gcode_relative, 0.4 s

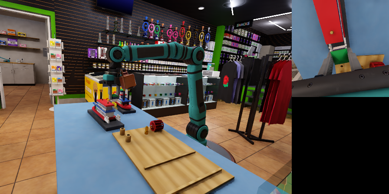R 754 -99 164, 0 1 -100, -100 -5 0, 34. Camera 1092 627 344, -59 -78 -21, -80 59 7

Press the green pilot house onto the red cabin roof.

G91 G1 X8.1 Y-81.8 Z5.3 A0.0 B-0.2 C-1.8 S22.7
